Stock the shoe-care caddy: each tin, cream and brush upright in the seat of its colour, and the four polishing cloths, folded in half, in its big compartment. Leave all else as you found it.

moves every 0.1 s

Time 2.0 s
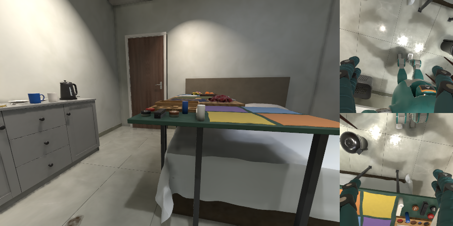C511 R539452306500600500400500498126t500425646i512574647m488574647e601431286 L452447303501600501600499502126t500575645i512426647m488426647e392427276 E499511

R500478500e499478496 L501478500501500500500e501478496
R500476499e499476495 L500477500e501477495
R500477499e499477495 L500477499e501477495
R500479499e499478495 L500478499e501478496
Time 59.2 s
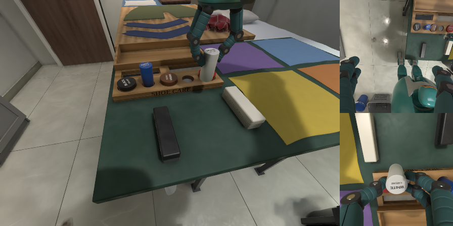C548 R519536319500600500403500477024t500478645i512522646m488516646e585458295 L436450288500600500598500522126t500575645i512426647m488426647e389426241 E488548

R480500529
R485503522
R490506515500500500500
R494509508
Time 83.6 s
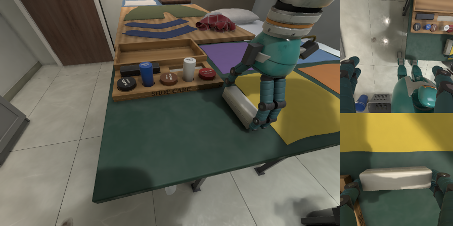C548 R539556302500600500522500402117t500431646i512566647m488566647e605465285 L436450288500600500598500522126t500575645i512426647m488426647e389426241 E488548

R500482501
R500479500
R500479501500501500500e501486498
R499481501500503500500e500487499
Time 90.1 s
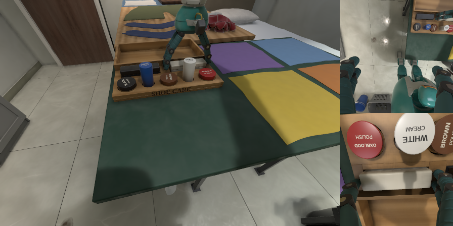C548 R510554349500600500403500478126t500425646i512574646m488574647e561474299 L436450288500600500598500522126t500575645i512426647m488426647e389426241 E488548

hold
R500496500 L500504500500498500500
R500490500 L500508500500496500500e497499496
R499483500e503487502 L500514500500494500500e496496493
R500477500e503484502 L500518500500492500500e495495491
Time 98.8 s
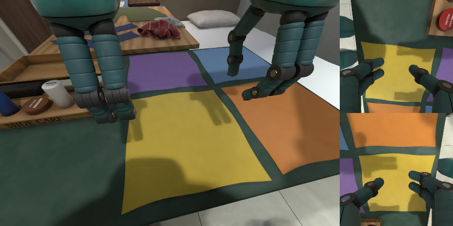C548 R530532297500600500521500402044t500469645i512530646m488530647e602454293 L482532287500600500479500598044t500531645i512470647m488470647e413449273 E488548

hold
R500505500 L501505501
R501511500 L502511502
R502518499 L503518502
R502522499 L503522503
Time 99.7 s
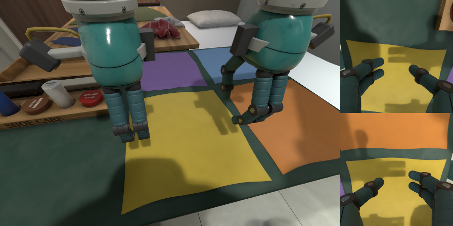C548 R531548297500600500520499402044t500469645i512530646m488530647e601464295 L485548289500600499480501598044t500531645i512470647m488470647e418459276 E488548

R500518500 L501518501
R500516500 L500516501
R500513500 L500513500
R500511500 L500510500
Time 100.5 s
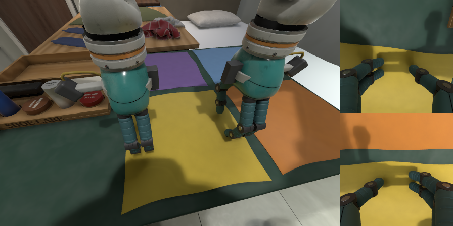C548 R531558297500600500520500402044t500469645i512530646m488530647e600470295 L485558289500600499479500598044t500531645i512470647m488470647e419466277 E488548

R500505500 L500505500
R500505500 L500505500
L500503500
hold
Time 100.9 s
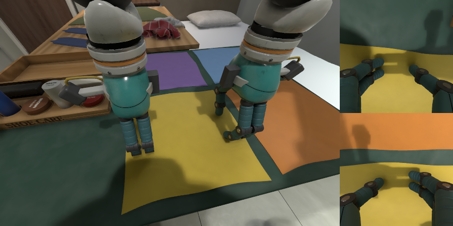C548 R531559297500600500520500402044t500469645i512530646m488530646e600471295 L485559289500600500480500598044t500531645i512470646m488470646e419467277 E488548

Ri500501500
Ri500501501 Li500499500m500499500
Rt500504500i500497501m500496500 Lt500496500i500504500m500504500
Rt500505500i500496500 L500502500t500495500i500505500m500505500
R500502501t500505500i500496500m500495500
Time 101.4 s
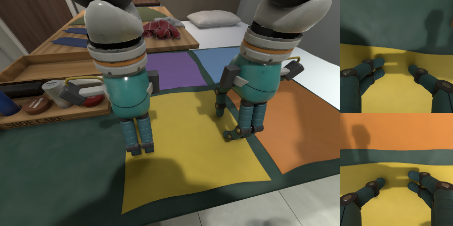C548 R531559296501600499520499402040t500471645i512529646m488528646e600471295 L485559289500600499480501598042t500530646i512471647m488471647e419467277 E488548

Rt500505500i500495500m500495500 Lt500495500i500505500m500505500
Rt500505500 Lt500495500i500505500m500505500
Rt500505500m500495500 Lt500495500i500505500
Rt500505500i500495500m500495500 Lt500494500i500505500m500501500
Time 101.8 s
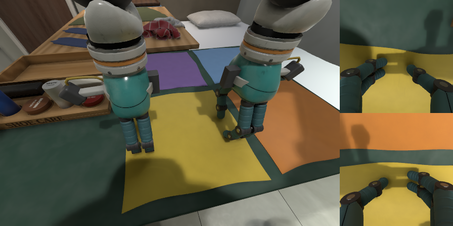C548 R531559296501600499520499402032t500477645i512527647m488526647e600471295 L485559289500600500480500598036t500527646i512476647m488472647e419467277 E488548

Rt500505500m500495500 Lt500494500i500505500
Rt500505500i500495500m500494500 Lt500498500i500505500
Rt500505500i500499500m500499500 L500503500500500500500t500499499i500505500
Rt500505500 Li500505500m500501500
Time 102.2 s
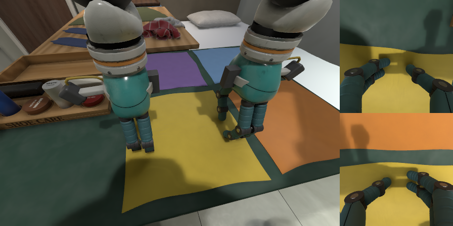C548 R531559296501600499521499402027t500482646i512527647m488526647e600471295 L485559290500600500480500598033t500526646i512481647m488471647e419467277 E488548

Rt500505500 Li500505500
Rt500505500i500499500 Li500506500
Rt500505500i500499500 Li500503500
Rt500505500m500499500 Lt500492498i500506498m500506499
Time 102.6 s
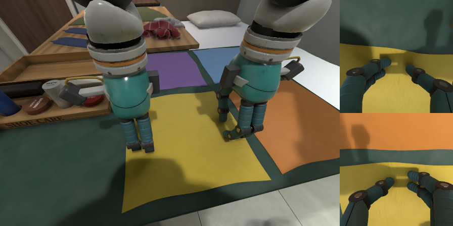C548 R531559296501600499520499402022t500488646i512528647m488527647e600471295 L485559289500600499480501598030t500525645i512483647m488473647e419467277 E488548

Rt500505500i500499500 Lt500484495i500512495m500513497
Rt500506500 Lt500478492i500517493m500518495
Rt500506500i500499500 Lt500483493i500515494m500517495
Rt500503499i500499500 Lt500489496i500511497m500513497
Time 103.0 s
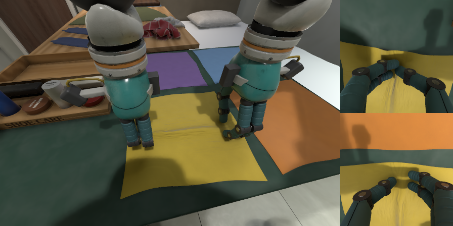C548 R531559297500600500520500402019t500492647i512529647m488528647e600471295 L485560290500600500480500598000t500505639i512497641m488488642e420468277 E488548

Rt500509495i500492498m500491498 Lt500508506i500495505m500498503
R501503499t500516491i500485496m500485496 Lt500508507i500495505m500496504
Rt500520488i500482495m500481494 Lt500506505i500497504m500498503
Rt500514492 Lt500500502i500500502m500501502
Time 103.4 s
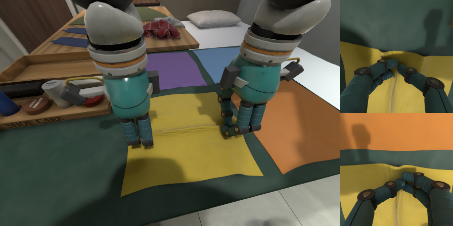C548 R531560297500600500520500402000t500508638i512515643m488515643e600471295 L485559290500600500480500598002t500511644i512495645m488487646e419467277 E488548

Rt500508496i500491498m500490497 Lt500498501i500502501m500502501
Rt500506498 Lt500497501i500503501m500503501
Ri500494499m500493499 L500500500t500496500i500504500m500504500
Rt500506497i500493498m500492498 Lt500495500i500504500m500505500
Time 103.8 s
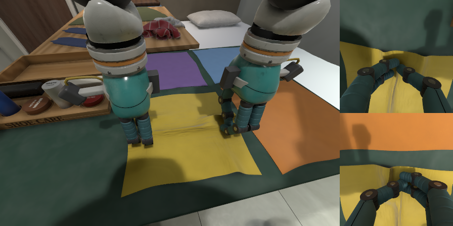C548 R531560297500600500520500402000t500510638i512513644m488513644e600471295 L485559289500600500480500598000t500508645i512498647m488489647e419467277 E488548

Rt500507497i500492498 Lt500495500m500505500
Ri500492497m500491497 Lt500495500m500505500
Ri500491497 Lt500494500m500507500
Rm500490497 Lt500495498i500504498m500505498
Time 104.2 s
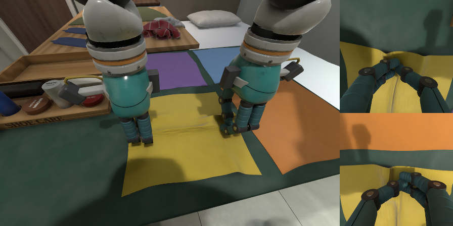C548 R531560297500600500520500402000t500510639i512513644m488512644e600471295 L485559289500600500480500598000t500505647i512498648m488492648e419467277 E488548

Rt500500499i500495498m500495498 Lt500501499i500499500m500500499
Rt500477506i500510501m500510501 L500503500t500517500i500481501m500483500
Rt500452507i500522503m500525502 L500503500t500529501i500467501m500471501
R500500500t500450506i500529503m500525503 Lt500532500i500462500m500467500
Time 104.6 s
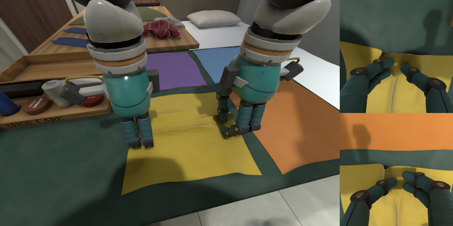C548 R531559296500600500520500402020t500485645i512522645m488524646e600471295 L485559290500600500480500598024t500522647i512483647m488478647e419467277 E488548

Rt500464501i500530501m500528501 L500503499500501500500t500534498i500464498m500469498
Rt500469499i500527499m500523499 Lt500528496i500468497m500474497
Rt500478498i500521499m500519499 Lt500513498i500472497m500480497
Rt500494500i500517499m500514499 Lt500500501i500477498m500487498
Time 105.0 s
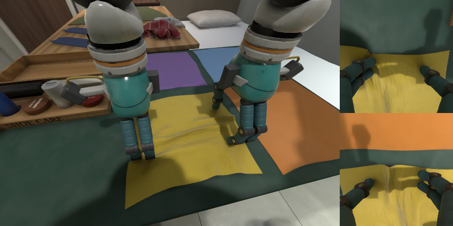C548 R531559297500600500520500402078t500451645i512546646m488546646e600471295 L485559290500600500481500598081t500551644i512456645m488450645e420467277 E488548

Rt500503501 Lt500494502m500502501
Rt500506501i500507499 Lt500495501m500508502
Rt500504501i500502500m500501500 Lt500495500i500500502m500506502
Rt500503500i500500501m500499501 Lt500487499i500515503m500511501
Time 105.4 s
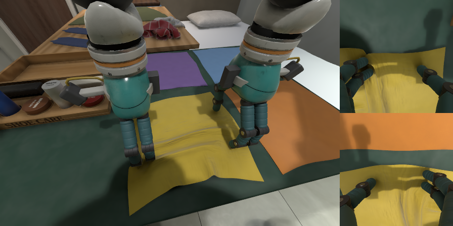C548 R531559297500600500520500402083t500454645i512554645m488553646e600471295 L485559290500600500481500598083t500546645i512443644m488450646e420467277 E488548

Rt500511499i500489501m500489501 Lt500479498i500525502m500517500
Rt500520498i500481501m500482501 Lt500479497i500526501m500518500
R500501501t500521497i500479500m500480500 Lt500481496i500528498m500518498
Rt500517497i500479499m500480499 Lt500514502i500502501m500495501
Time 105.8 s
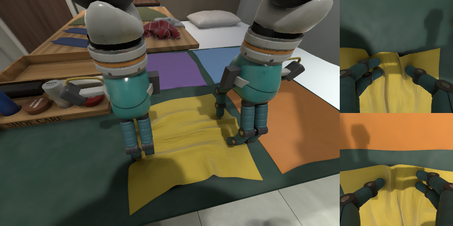C548 R531559296500600499520499402049t500473643i512541646m488539647e600471295 L485559289500600499481501598037t500522642i512467645m488469646e419467277 E488548

Ri500484498m500484498 L499502502t500521503i500492501m500488501
Rt500479502i500506500m500508500 Li500487502m500484501
Rt500477503i500513501m500515501 Li500487501m500486500
Ri500516501m500518501 Li500488501m500488500
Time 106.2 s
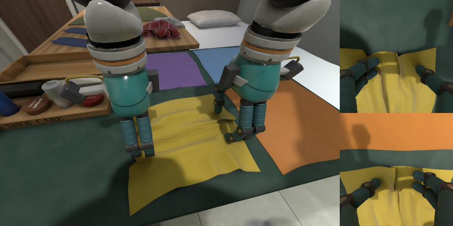C548 R531559297500600500520500402057t500463645i512537646m488537646e600471295 L485559290500600500480500598067t500544646i512462647m488457647e419467277 E488548

Ri500514501m500515501 Li500487500m500492500
Ri500511500m500512500 Li500486500
Ri500509500 Li500486500
Li500487500m500500499
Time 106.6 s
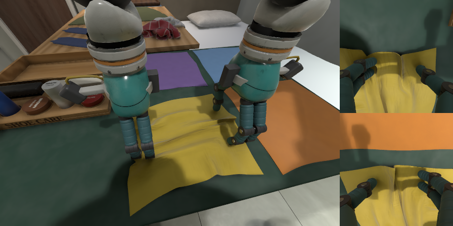C548 R531559297500600500520500402074t500456645i512546646m488547647e600471295 L485559290500600500480500598073t500545646i512457646m488451647e419467277 E488548

Li500488500m500501500
Ri500505501m500503500 Lm500502500
Ri500504501m500501500 Lm500504500
Rm500499500 Lm500504500
Rm500497500 Lm500504500
Ri500504500m500495500
Ri500503500m500495500 Li500491501
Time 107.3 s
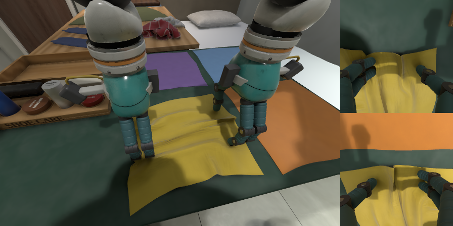C548 R531559297500600499520499402074t500456645i512546647m488548646e600471295 L485559290500600500481500598073t500545646i512455646m488455646e419467277 E488548

hold
Rt500501500m500499500 Li500493501m500502500
Rt500509500i500492500m500491500 Lt500491499i500507500m500509500
Rt500512500i500488500m500488500 L501504498t500489500i500511500m500512500
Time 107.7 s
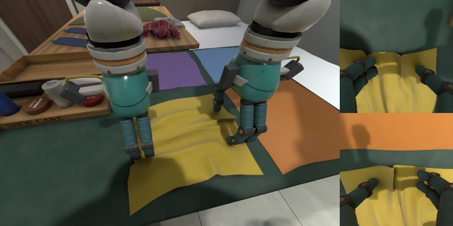C548 R531559296500600499520499402066t500460645i512544646m488543646e600471295 L485559290500600499481501598065t500541645i512457646m488460646e419467277 E488548

Rt500512500i500488500m500488500 Lt500488500i500512500m500512500
R500502502t500512500i500488500m500488500 Lt500488500i500512500m500512500
Rt500510500i500501500m500488500 Lt500488500i500512500m500512500
Rt500505500i500501500m500488500 L499504502t500499500i500501500m500501500
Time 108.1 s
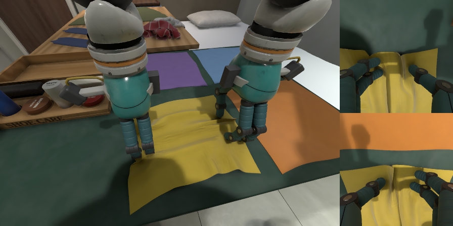C548 R531559296501600499520499402047t500472646i512541647m488532647e600471295 L485559289500600500481500598048t500531646i512463647m488468647e420467277 E488548

Rt500504500m500495500 Lt500490497i500509499m500508498
R500503502t500504499i500496500m500496499 Lt500482494i500515497m500515496
Rt500513496i500489499m500489497 Lt500478492i500520496m500519495
Rt500520493i500482498m500482496 Lt500484494i500520496m500515496
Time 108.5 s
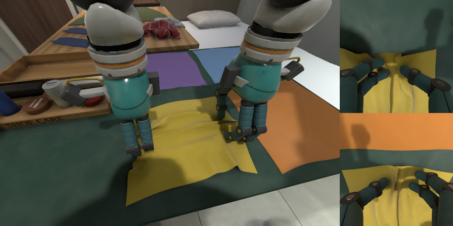C548 R531559296500600499520499402035t500481643i512540646m488527646e600471295 L485560289500600499481501598016t500512640i512475644m488482643e419468277 E488548

Rt500519492i500480497m500482495 Lt500489497i500517497m500512498
Rt500513495i500479497m500487497 Lt500495500i500509499m500506500
Rt500507498i500484497m500491498 Lt500500503i500503501m500502501
Rt500501503i500494500m500497501 Lt500503503i500499502m500501502
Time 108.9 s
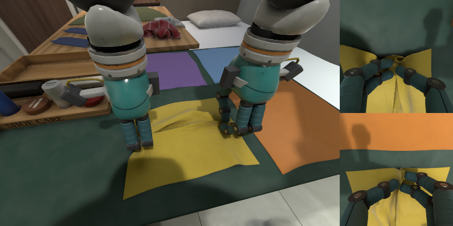C548 R531560297500600500520500402002t500497638i512520643m488512642e600471295 L485560290500600500481500598003t500507640i512486643m488488643e419468277 E488548

Rt500497504i500499501m500500502 Lt500504503i500497502m500499502
Rt500496504i500503502m500501502 Lt500504503i500497502m500498502
Rt500496503 Lt500504503i500497502
Ri500504502 Li500497502m500497502
Rt500497502m500501501
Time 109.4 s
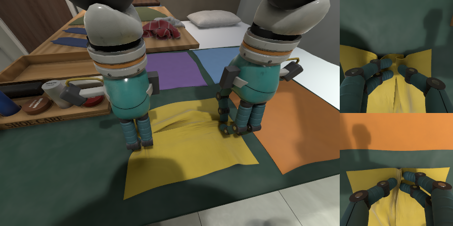C548 R531560297500600500520500402006t500493643i512520644m488513645e600471295 L485560290500600500481500598008t500511643i512485645m488488644e419467277 E488548

Ri500504502 Lt500503501
Rt500493502i500503502m500504502
Rt500485502m500512502
Ri500504502m500514502
Rt500489501i500504503m500515502 Lt500502501
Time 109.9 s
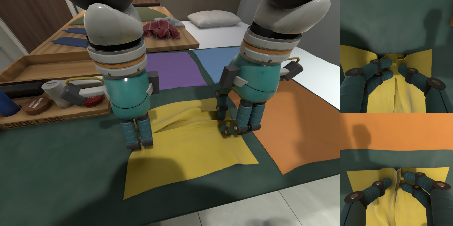C548 R531559297500600500520500402021t500481645i512520645m488518646e600471295 L485560290500600500481500598009t500512644i512485645m488488644e419467277 E488548

Rt500493500i500505502m500512501
Ri500505502m500510501 Li500496501m500497502
Rt500499500i500506502m500508501
Rt500501500
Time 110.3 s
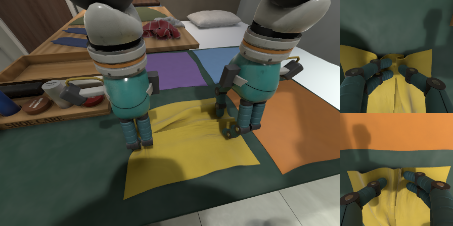C548 R531559297500600500520500402032t500474645i512520646m488526646e600471295 L485560290500600500481500598009t500512644i512484645m488488644e419467277 E488548

Ri500507502m500504501 Lt500503501
hold
Rt500501500i500508502m500502502
Rm500501502
Ri500509503
Ri500508502m500500501
